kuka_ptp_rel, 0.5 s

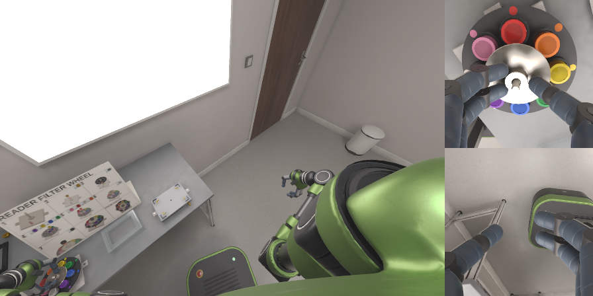R joints 62 -6 120 46 -99 123, 317 -464 928, 7 14 -99, -98 -18 -9, 32, tips 0 -25 146, 12 24 146, -12 24 146. L joints 67 12 92 36 -92 107, 315 636 874, -5 4 -100, 98 -17 -5, 20, tips 0 19 145, 12 -19 147, -12 -18 147. Torso joints 677. Base. Camera 105 -24 1678, 61 -21 -77, -32 -95 0

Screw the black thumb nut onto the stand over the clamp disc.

R: PTP_REL {A1 0.05, A2 0.03, A3 -0.04, A4 0.03, A5 -0.03, A6 -0.03}
L: PTP_REL {A1 0.12, A2 -3.96, A3 11.39, A4 -1.48, A5 -1.81, A6 8.00}
L: GRIP(40.9)
L: SET_thumb({thumb_x 0.0, thumb_y 9.1, thumb_z 1.0})
L: SET_index({index_x 0.0, index_y -7.7, index_z -0.1})
L: SET_middle({middle_x 0.0, middle_y -8.7, middle_z -0.1})
